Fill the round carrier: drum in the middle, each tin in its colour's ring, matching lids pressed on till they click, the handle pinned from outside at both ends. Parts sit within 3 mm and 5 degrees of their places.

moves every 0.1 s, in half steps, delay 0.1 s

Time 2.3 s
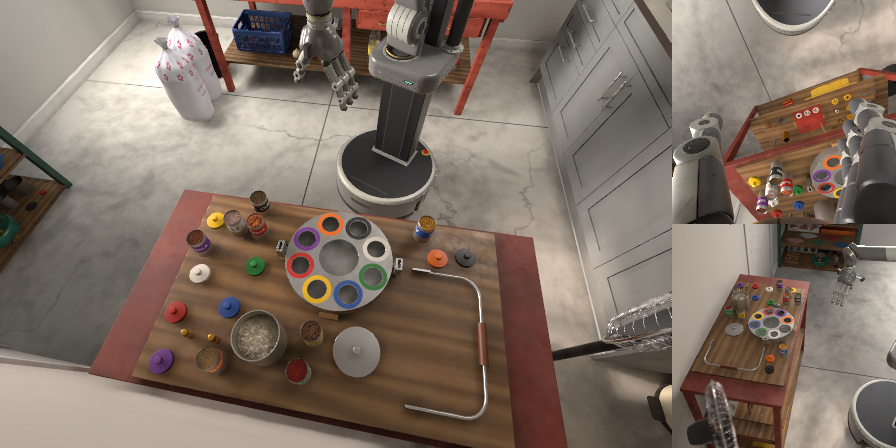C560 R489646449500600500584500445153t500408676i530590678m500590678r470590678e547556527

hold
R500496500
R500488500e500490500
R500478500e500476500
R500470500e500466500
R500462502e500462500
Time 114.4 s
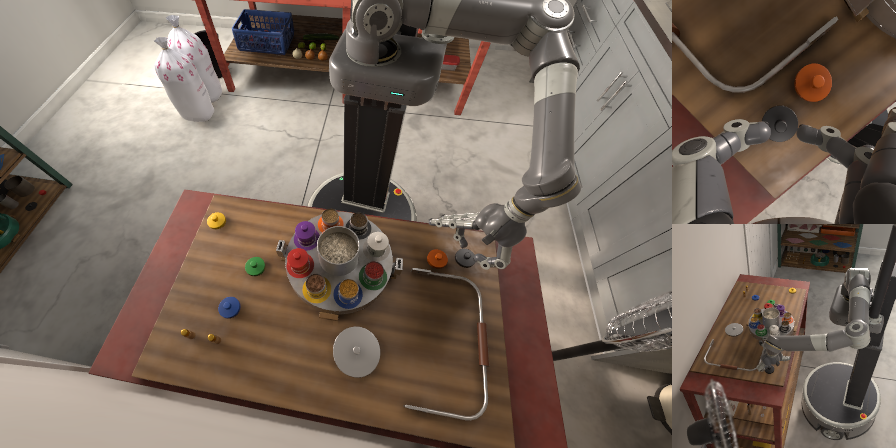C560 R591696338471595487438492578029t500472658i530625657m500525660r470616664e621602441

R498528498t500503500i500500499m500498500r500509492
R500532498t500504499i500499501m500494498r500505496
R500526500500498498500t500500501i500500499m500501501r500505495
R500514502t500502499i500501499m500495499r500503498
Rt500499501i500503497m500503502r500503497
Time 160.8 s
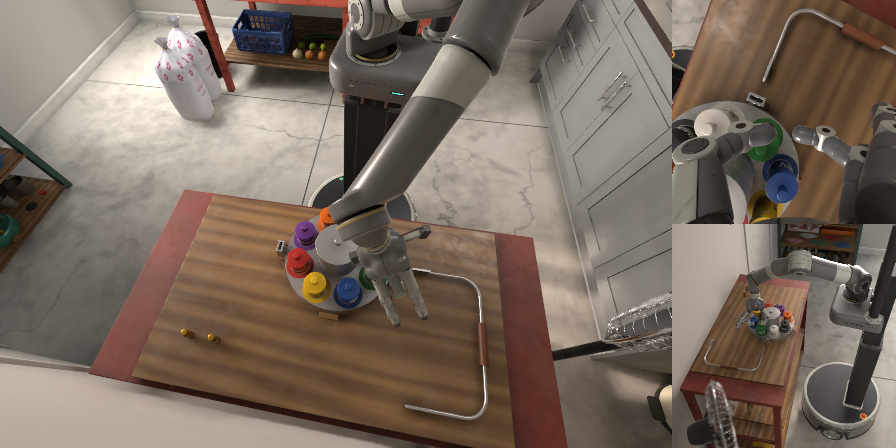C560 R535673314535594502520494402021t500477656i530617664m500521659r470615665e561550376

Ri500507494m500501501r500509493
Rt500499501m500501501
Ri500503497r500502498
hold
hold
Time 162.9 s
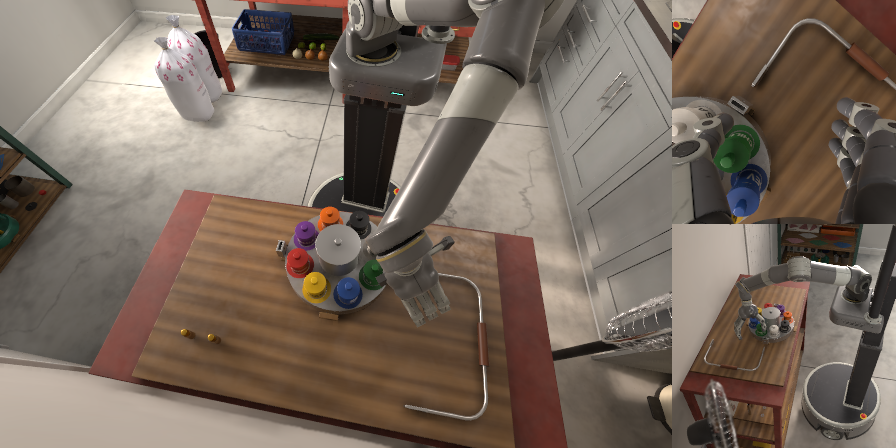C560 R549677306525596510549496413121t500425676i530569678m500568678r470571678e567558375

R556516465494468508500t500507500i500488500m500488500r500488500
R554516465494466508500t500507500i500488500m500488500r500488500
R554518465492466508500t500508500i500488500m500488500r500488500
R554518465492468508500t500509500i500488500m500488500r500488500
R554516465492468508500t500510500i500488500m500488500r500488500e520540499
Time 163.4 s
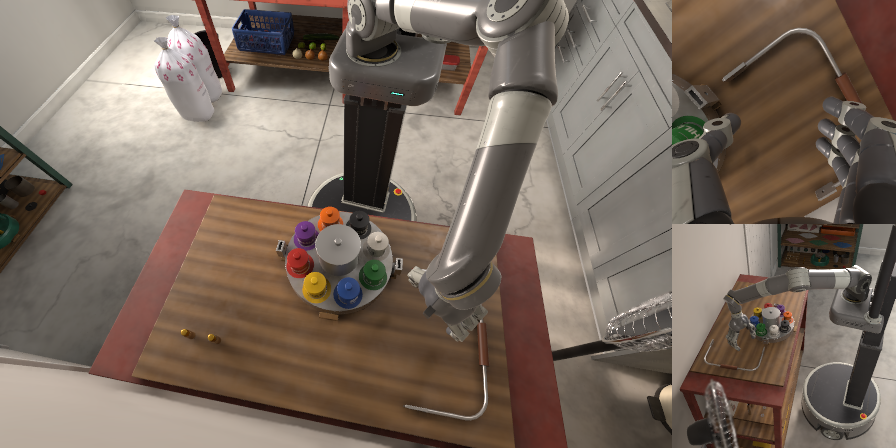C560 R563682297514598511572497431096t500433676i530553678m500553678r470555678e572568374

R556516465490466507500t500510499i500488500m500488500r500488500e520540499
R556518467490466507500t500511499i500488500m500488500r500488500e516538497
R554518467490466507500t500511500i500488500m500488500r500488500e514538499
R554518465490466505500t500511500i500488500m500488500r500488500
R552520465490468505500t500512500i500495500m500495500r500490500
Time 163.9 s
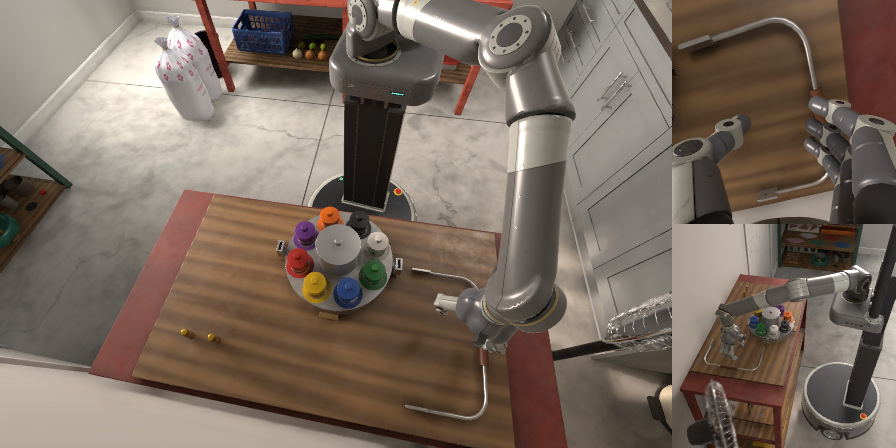C560 R578686287504600507591499458064t500448676i530536678m500535678r470537678e576580373

R550520467490470505500t500512500i500495500m500495500r500495500
R543520474490472503500t500512500m500498500r500496500
R531516480492478500500t500512500r500498500
R517512487496488500500t500502500i500498500m500498500r500498500
R508504494498496500500t500510498i500494499m500494499r500494499
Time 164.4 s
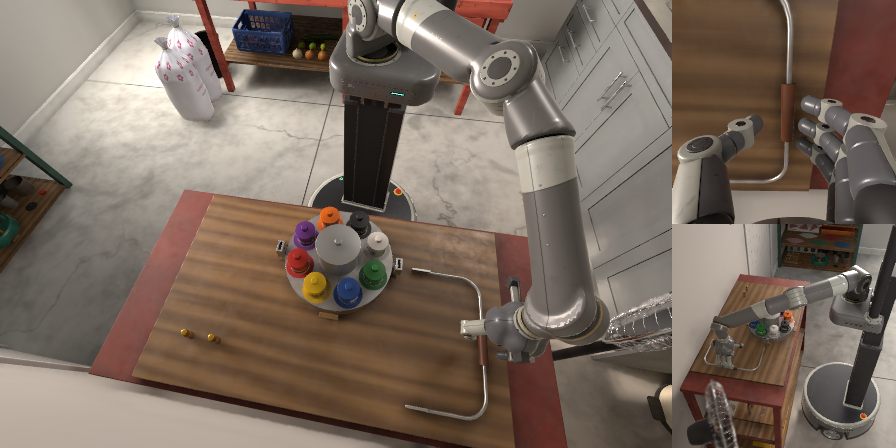C560 R589692280500600501598500483042t500464676i530529678m500529678r470529678e575590371

Rt500502500i500499500m500499500r500499500
Rt500511498i500496499m500496499r500496499
Rt500501500i500503500m500503500r500503500
Rt500501500
Rm500503501e490488497
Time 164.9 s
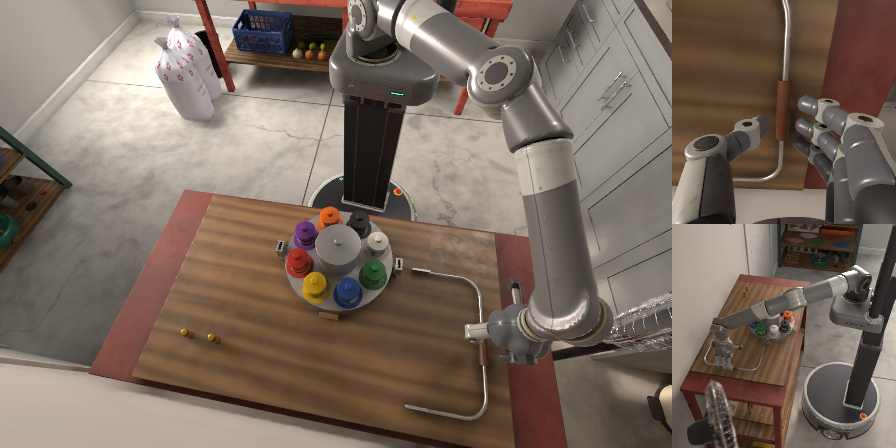C560 R590692279500600500599500483033t500471675i530527678m500526677r470526678e575590371

Rt500499501e481482491
Re479484489
R500500500e482486493
Re482488493
Re480488493
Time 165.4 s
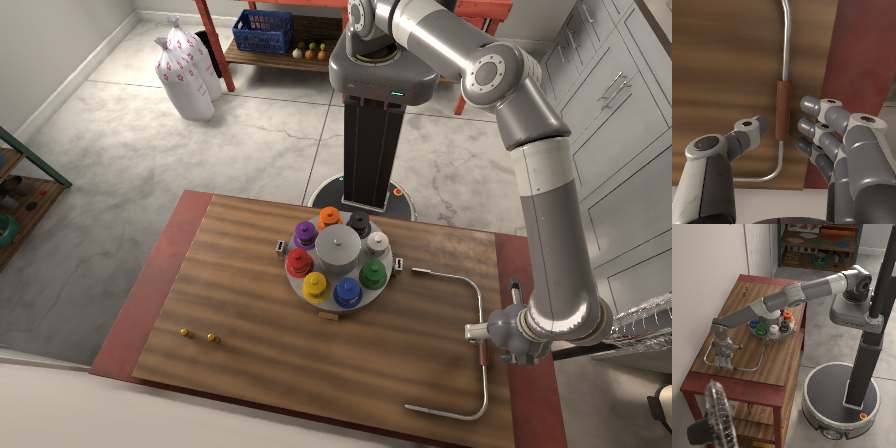C560 R590692279500600500599500483036t500469676i530529678m500529678r470529678e570586369

Re477488491
Re477490491
Re477492491
Re477494491
Re475494491
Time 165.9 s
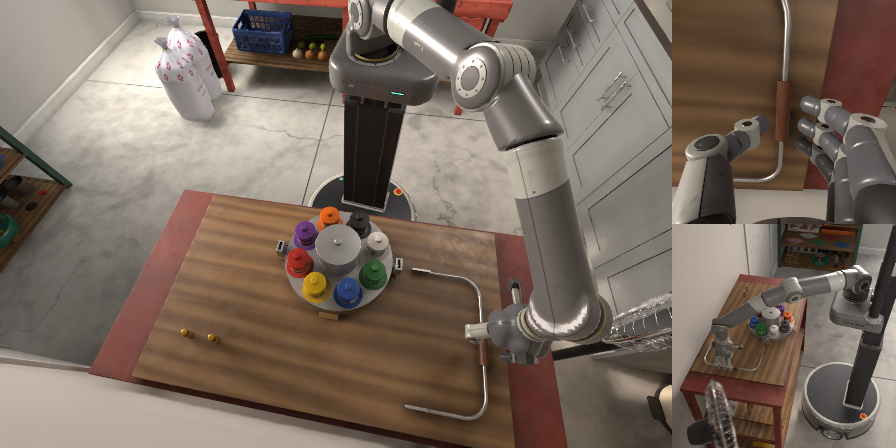C560 R590692279500600500599500483036t500469676i530529678m500528678r470529678e564583366

hold
hold
hold
R500512500t500503500i500497500m500498500r500497500
R500524502t500505499i500498500m500497499r500498500
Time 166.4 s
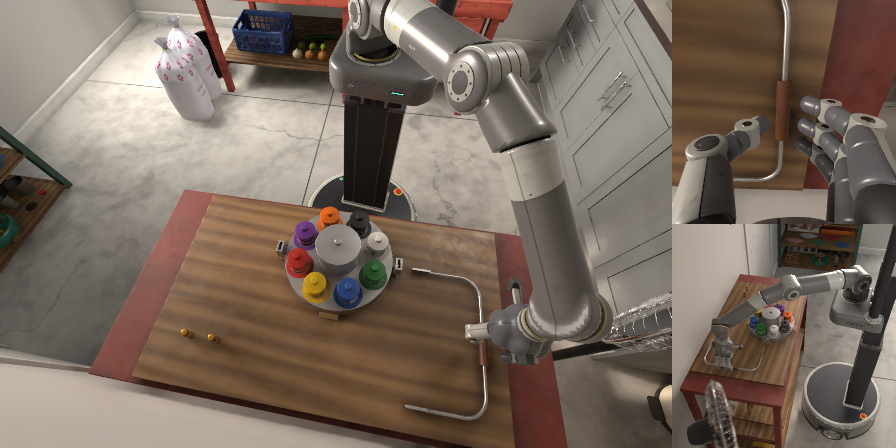C560 R590692279500600500599500483036t500469676i530529678m500528678r470529678e562584365

R500532502t500502500i500498500m500498500r500498500
R500532500t500506498i500497499m500496499r500498499
R498534500t500499500i500501500m500501500r500501500
R500528498i500500501m500500501r500500501
R500516500t500498501i500500501m500501501r500500501
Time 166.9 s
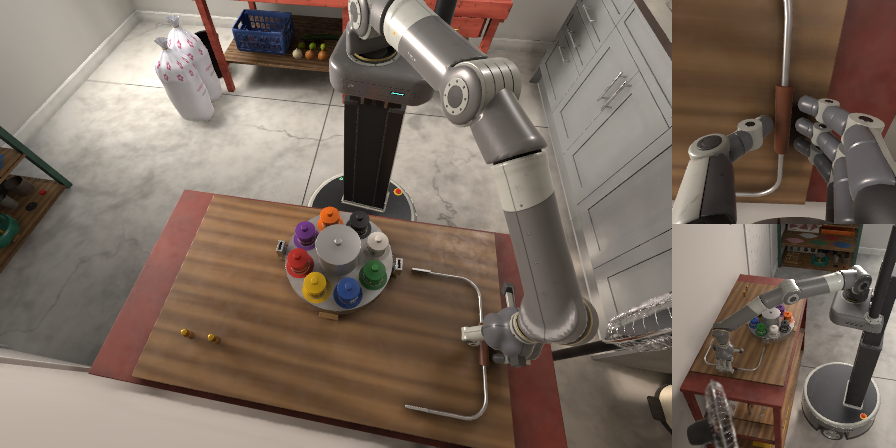C560 R590701279500600500599500483029t500473675i530526677m500526678r470526677e562591364

Ri500501501r500502501
Rt500507498i500497499m500497499r500498499
R500508500500500500500t500517495i500492498m500492498r500492498
Rt500526490i500487496m500487496r500487496
Rt500523490i500487496m500487496
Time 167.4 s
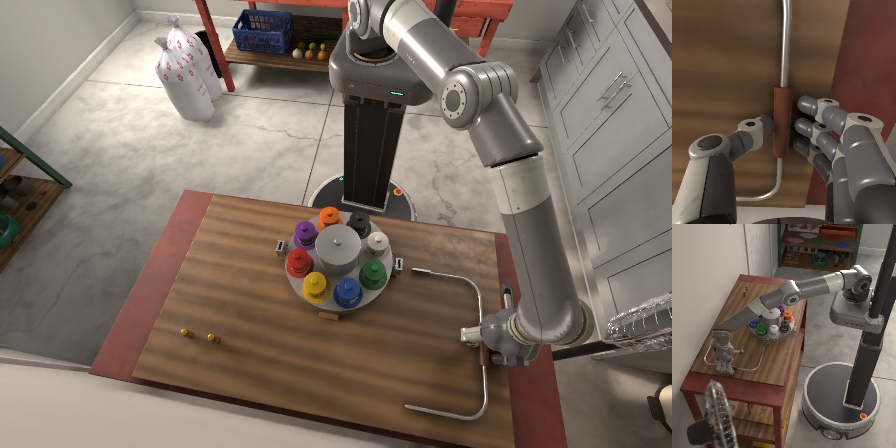C560 R591702279501600500599499483018t500481673i530522677m500522677r470521677e562591364

R494506502t500520491i500488496m500486496r500488496
hold
R494498500500500498500t500519492i500487496
R492486500497502490500
R488466497497504482500
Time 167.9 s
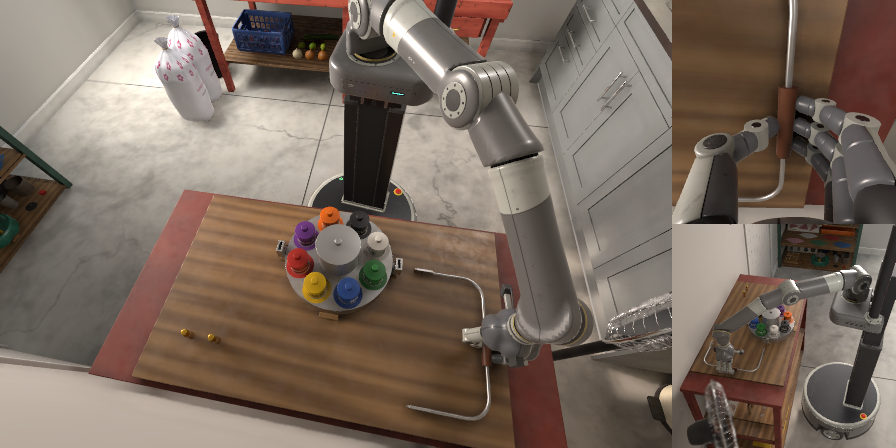C560 R590701279504600499598496483016t500482673i530521677m500521677r470521677e560587364

R484446493494506472500
R477440487492512468500
R473440483492516466500
R469446484492518466500
R465450482490520468500
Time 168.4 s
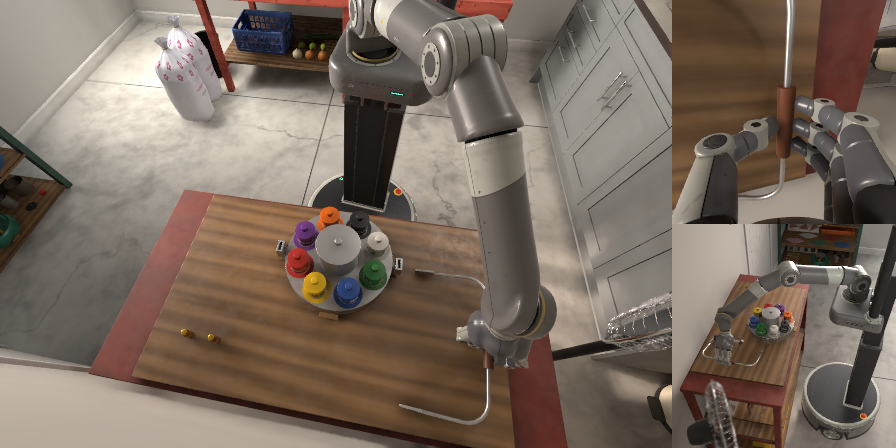C560 R585688276529595491592470474016t500481674i530520677m500520677r470521677e541567363

R463454482490522470500t500520491i500490497m500488496
R461456482488524473500
R459462484488524473500t500522490i500489496m500487496r500488496
R459464488489526475500
R457468490487526477500
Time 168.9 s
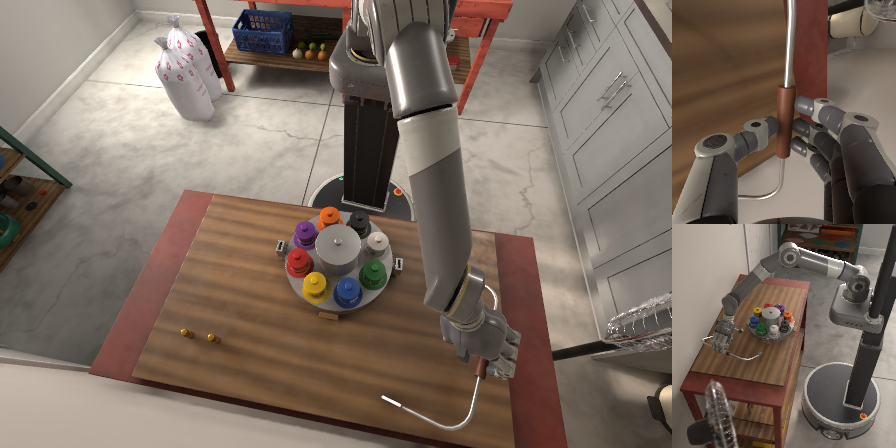C560 R575676271549583473573444460016t500481674i530520677m500520677r470520676e518557365

R460474494487526479500
R462476496487524483500
R466476500489520487500
R462474506491524490500
R453472513494530492500
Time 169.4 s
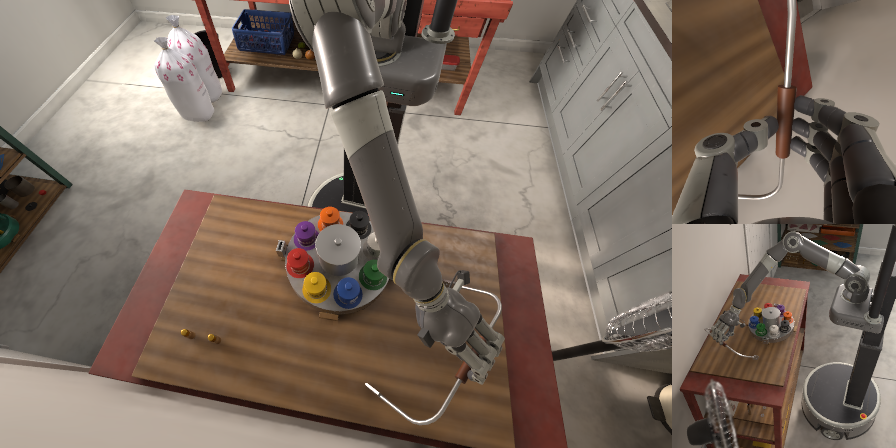C560 R564668269552570450550428452016t500481674i530520677m500520677r470520676e493556371

R441470519494534494500
R435470522496536496500
R431470524496536496500
R429470526494536496500
R425468526490536497500e415532553
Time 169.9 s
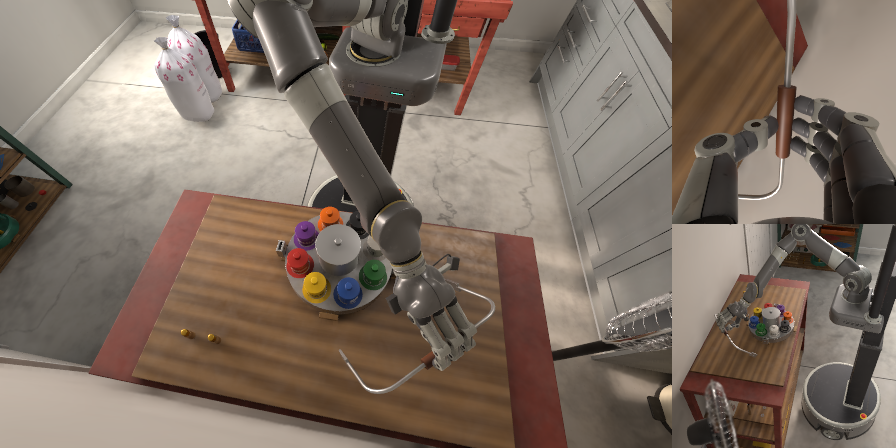C560 R547661274536565433531424442016t500481674i530520677m500520677r470520676e469558384

R421466526488534495500e415540557
R419466529484532495500
R418464531480532495500
R420464537478530495500e431552564
R422466544476528497500e434558568
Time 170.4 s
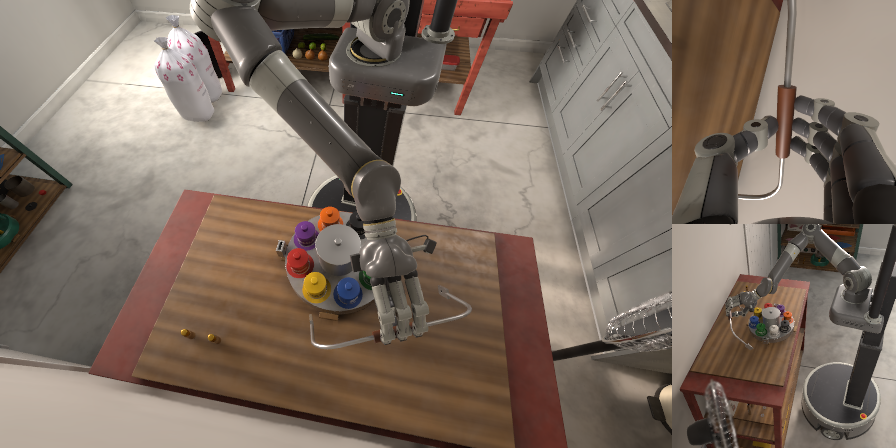C560 R522649283512551415507414450016t500481674i530520677m500520677r470520676e448569401

R429466554474526499500e440562569
R439464563470524500500
R446464569468522502500
R452464573466518502500
R454468573464516504500e466580574
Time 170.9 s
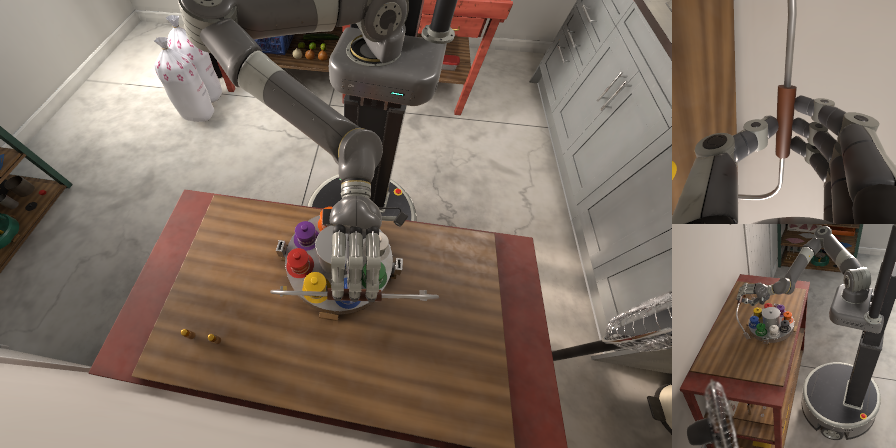C560 R504638301492525403498403475016t500481674i530520677m500520677r470520676e434586421

R454470571464514504500e472578576
R461474560470510504500
R472482544476506505500
R485490525484504505500
R497500510
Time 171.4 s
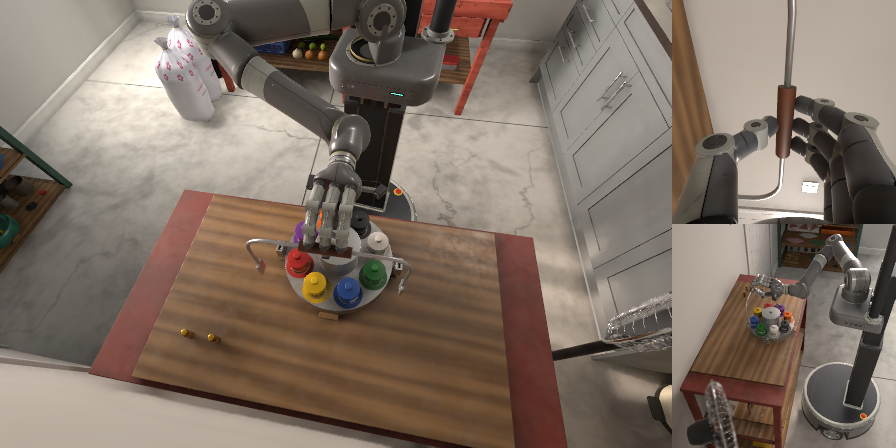C560 R494631315483500401500400500016t500481674i530520677m500520677r470520676e429599437

hold
R502502500
hold
Ri500489497r500489497
hold
R500502498
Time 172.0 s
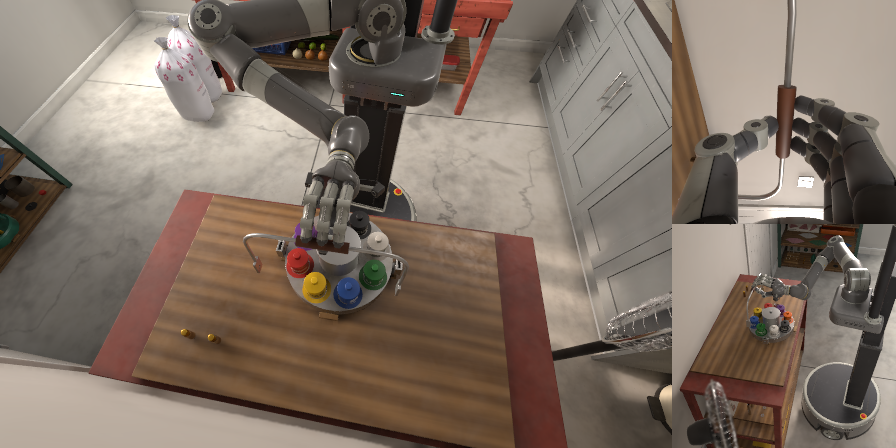C560 R494631315483499401500400500016t500481674i530520677m500520677r470520677e429600437

hold
hold
hold
B499500500
B491500500
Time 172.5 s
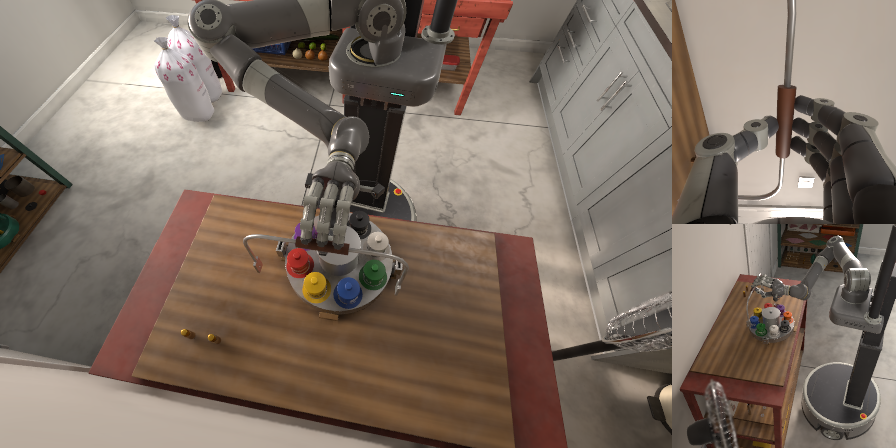C560 R494632315483500401500400500016t500481674i530520677m500520677r470520677e429600437

B476500500
B462500500
B455500501
B456500501
R500500498 B466500500
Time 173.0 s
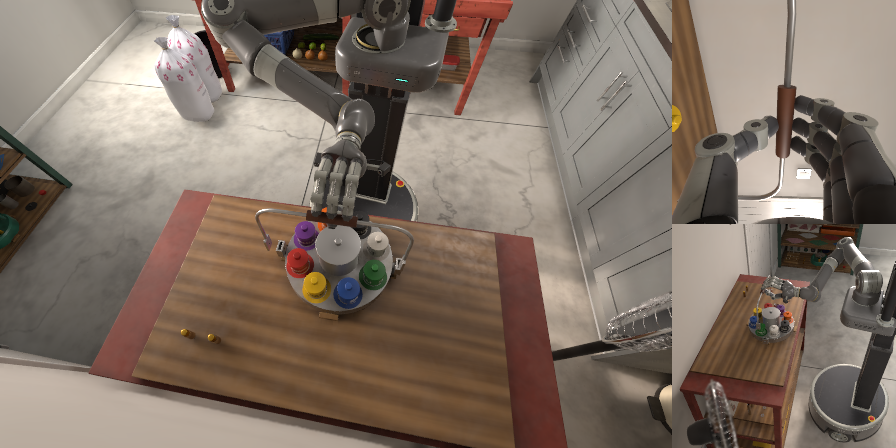C560 R500631336483499401500400500016t500481674i530520677m500520677r470520677e435600456

B481500500
hold
hold
hold
hold
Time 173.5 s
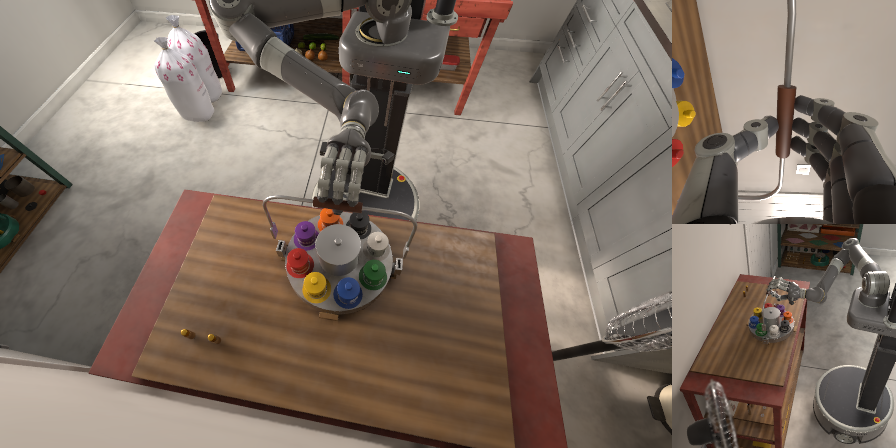C560 R501632338483500401500400500016t500481674i530520677m500520677r470520677e436600460

hold
hold
hold
hold
R500516502
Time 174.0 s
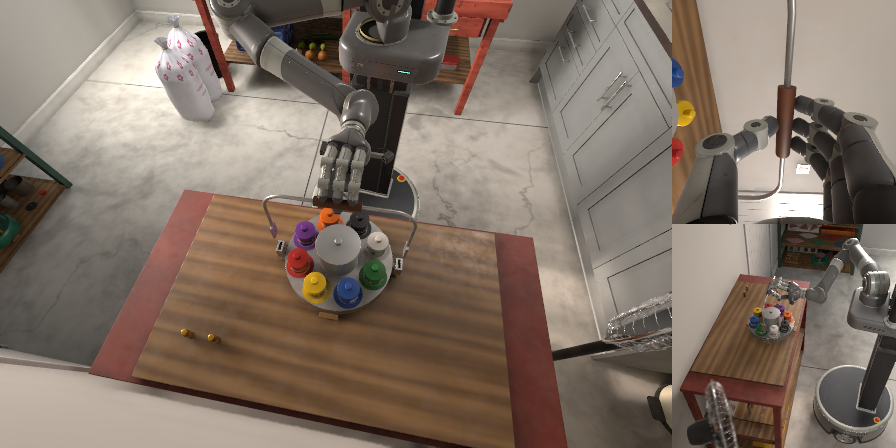C560 R501631338483500401500400500016t500481674i530520677m500520677r470520677e436600460

R500536502
R500544500
R500546500
R502540502
R500532502
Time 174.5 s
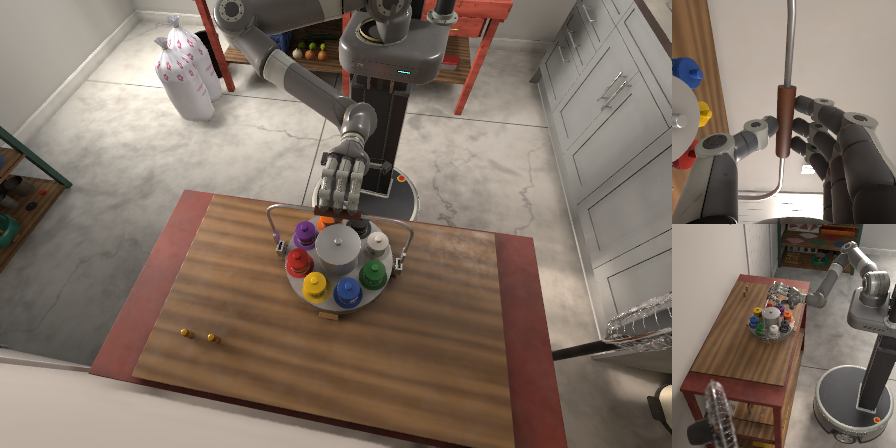C560 R501644339483499401500400501016t500481674i530520677m500520677r470520677e437607459

R500518500
hold
hold
hold
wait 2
R500496502
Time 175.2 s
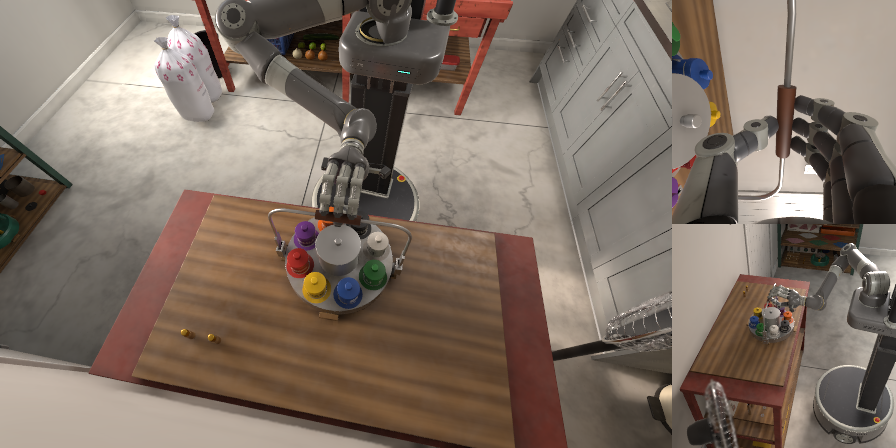C560 R501645339483500401500400500016t500481674i530520677m500520677r470520677e437608458

hold
hold
hold
R500508500
R500516500
R500516500498500500500
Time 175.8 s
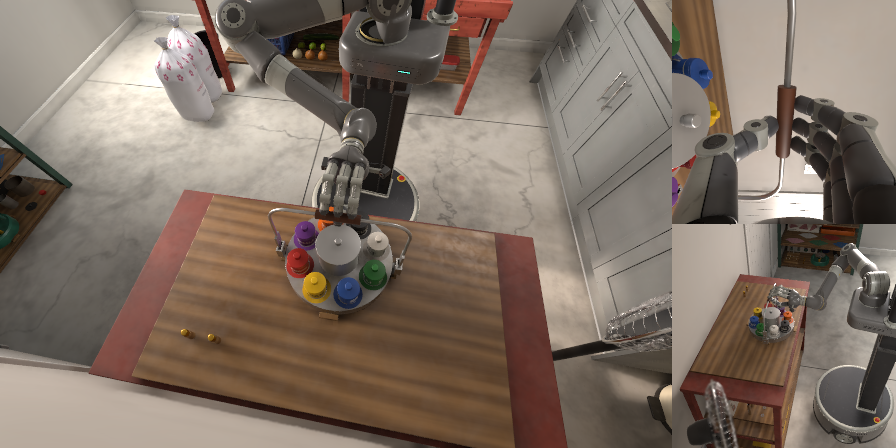C560 R501646339483500401500400500016t500481674i530520677m500520677r470520677e437609458

R500512500
R502512502
R500512502
R500508500
hold
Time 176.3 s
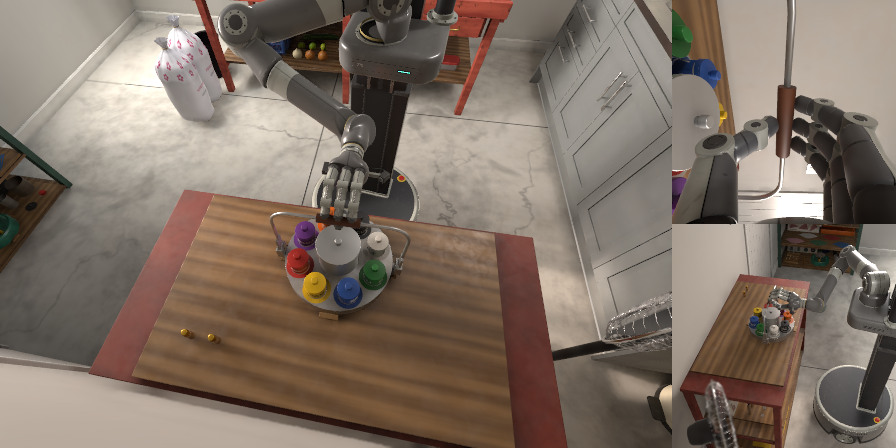C560 R501650339483499401500400501016t500481674i530520677m500520677r470520677e438612458

hold
hold
R500508500
R500518500
R500524500
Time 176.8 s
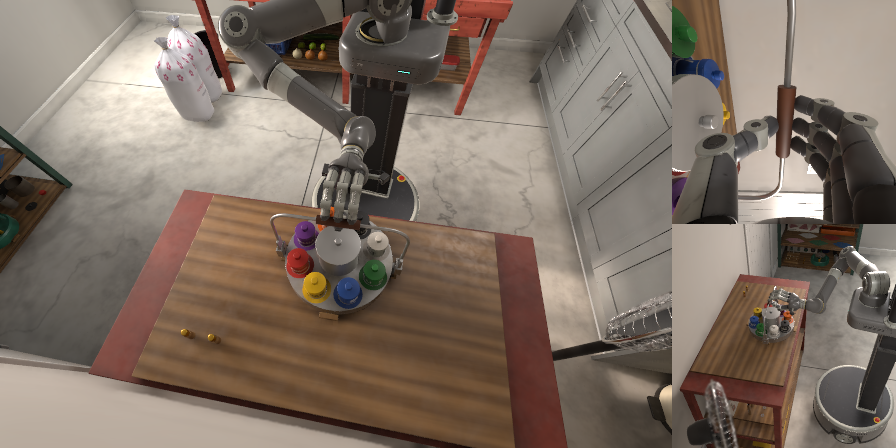C560 R501652339483499401500400501016t500481674i530520677m500520677r470520677e438613457

R500524500
R500522500
R500520500
R500512502
hold
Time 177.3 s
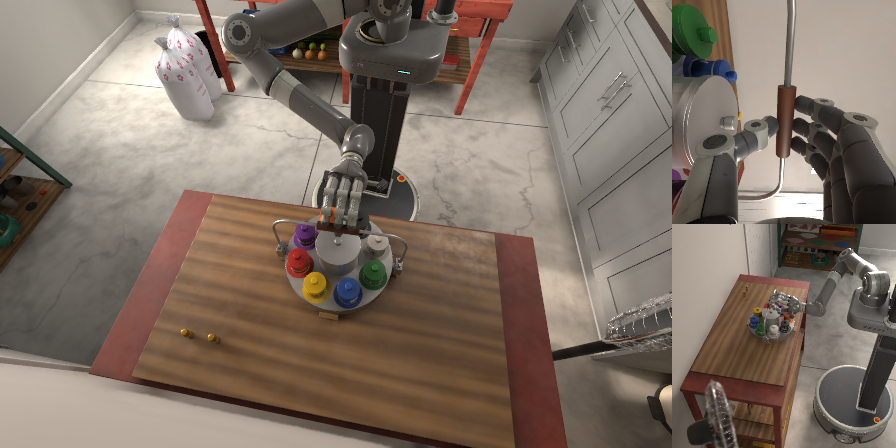C560 R501657339483498401501400502016t500482674i530520677m500520677r470520677e439616457

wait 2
Rt500511495i500494498m500493498r500494498
Rt500499500i500499500m500499500r500499500
R500500500t500498500i500501500m500501500r500501500
R500500502t500497500i500503500m500503500r500503500
R505500522t500497500i500504500m500504500r500504500
R506498542t500493501i500507500m500507500r500507500
R503494548500500498500t500492501
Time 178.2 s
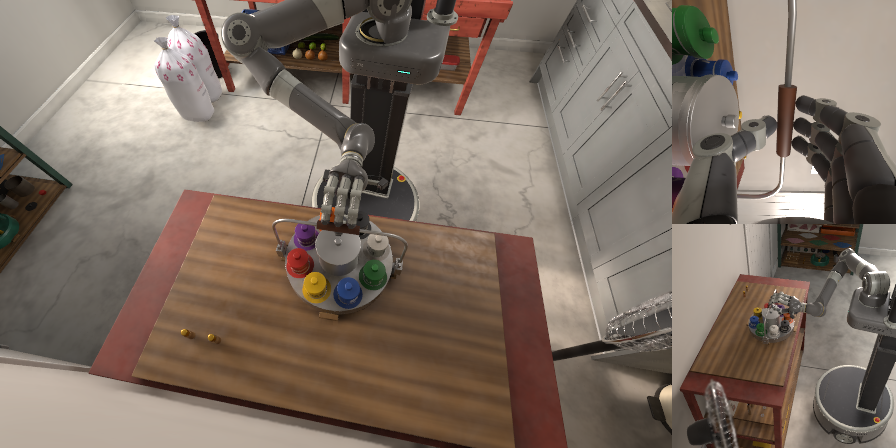C560 R502658342483499401500400501023t500478674i530524678m500524678r470524678e438616460

R494488542500498496500t500492501
R472474532502496494500
R453462523501496490500
R453462515501496490500t500498501
R462470508502496492500
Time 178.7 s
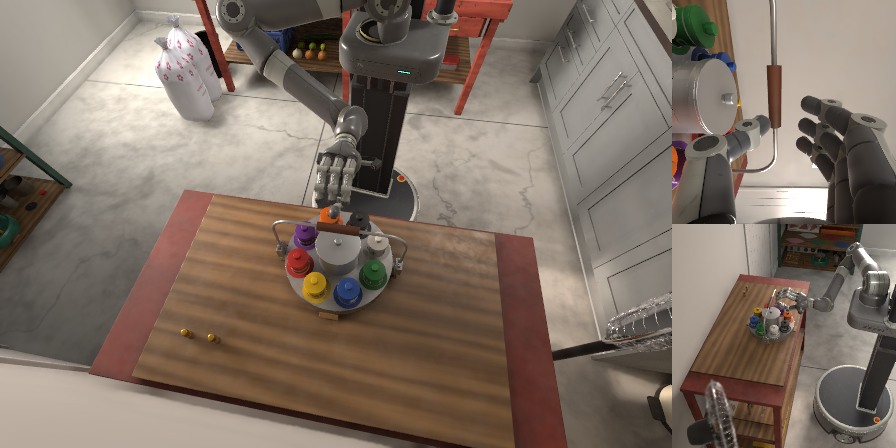C560 R495651352485501401494400500037t500470675i530529678m500529678r470529678e435601472

R480484501
R494494500
hold
hold
hold
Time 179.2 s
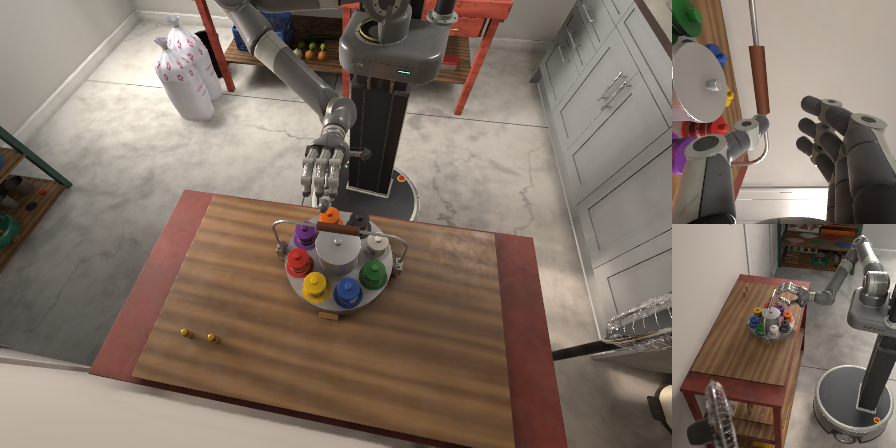C560 R491648352487502401491400499038t500468676i530529678m500529678r470529678e434597475

hold
Rt500494502i500510503m500506502r500510503
Rt500476506i500532506m500524505r500529505
Rt500457505i500567496m500540504r500566496
Rt500447499i500575483m500551499r500576484
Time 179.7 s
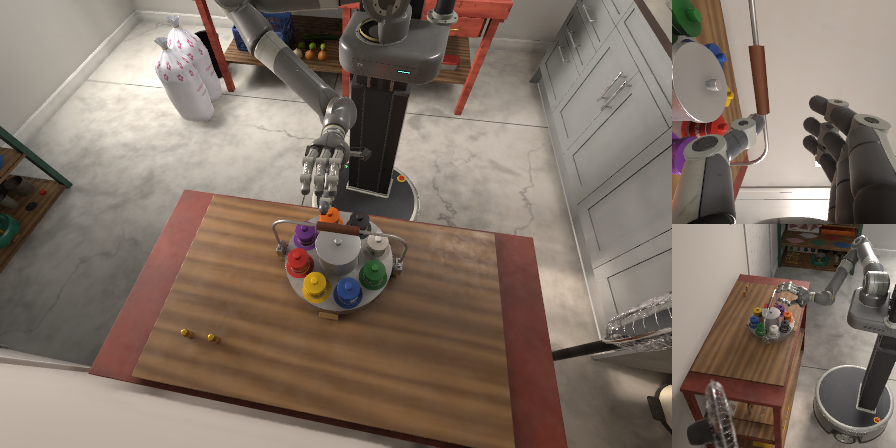C560 R491648352487502401492400499078t500450681i530561684m500550683r470559683e434597475

Rm500540495r500557481
hold
Rt500487495i500516489r500514490
Ri500512491r500512491
R498500498t500499498m500499499
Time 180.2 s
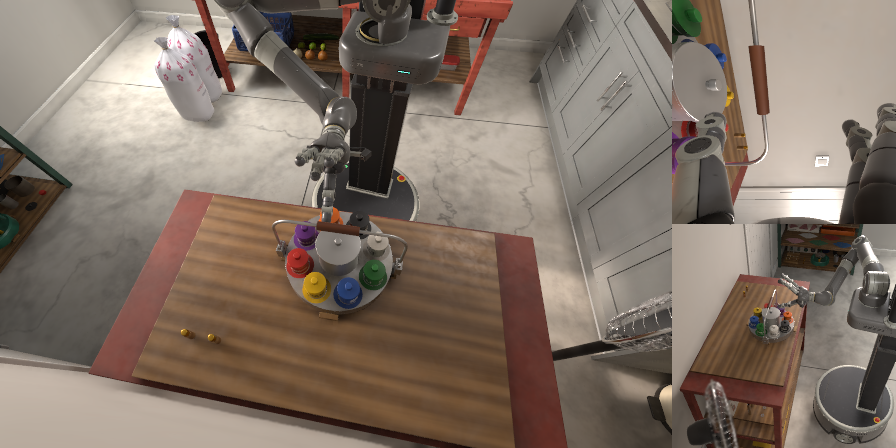C560 R491648352487502401492400499153t500409677i530621660m500590678r470621660e434597475

R482498495506502494500t500509499m500490500
R461492488511504487500t500512500m500488500e499456520
R445484487519506483500t500511500m500489500e503426526
R435476490523508479500t500509499m500489499e510396528
R439466491525508475500t500507500m500489500e521382523
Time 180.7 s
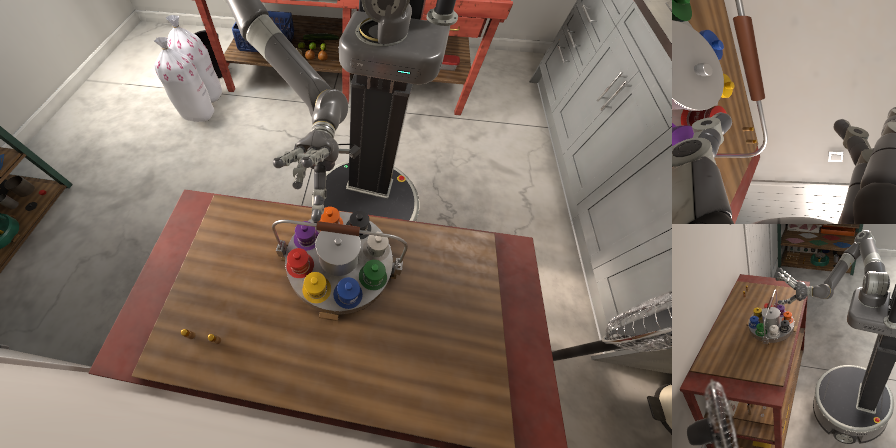C560 R479645349484516403478403487130t500422676i530625657m500575678r470623659e436581480

R444462493523510475500t500506500m500489500
R448458493523512475500t500506500m500488500
R453458491521514475500t500507500m500488500
R457460484519516473500t500508500m500488500
R459464478519516473500t500508499m500488500
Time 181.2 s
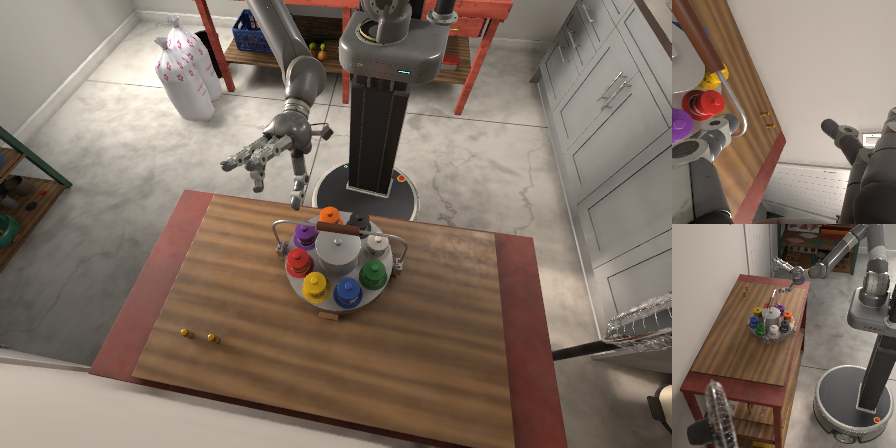C560 R465635347480540411452416473103t500431676i530625657m500557678r470623659e446550482

R458472470517516473500t500509499m500488500
R458480464513518473500t500509500m500488500
R456494458510520471500t500509500m500488500
R451510453510520471500t500510500m500488500
R449530447507520474500t500510500m500488500
